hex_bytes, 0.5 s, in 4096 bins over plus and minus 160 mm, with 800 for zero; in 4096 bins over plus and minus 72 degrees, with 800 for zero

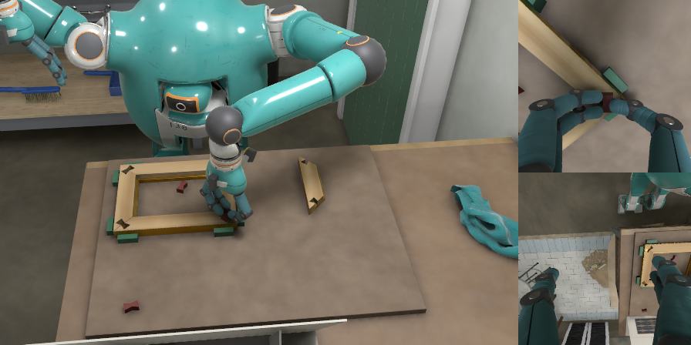R -469 681 1008, 0 100 0, 100 0 10, 126, tips 0 -75 146, 12 74 147, -12 74 147. L -64 908 849, -2 100 1, 74 2 -68, 7, tips 0 15 130, 12 -11 131, -12 -9 131. Base. Camera 950, 0 68 73, 100 0 0

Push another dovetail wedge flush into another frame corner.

80080080080080080000080080080080080080080080080080480882C800800800FFF80084D82B8007C18228007C481A800800800
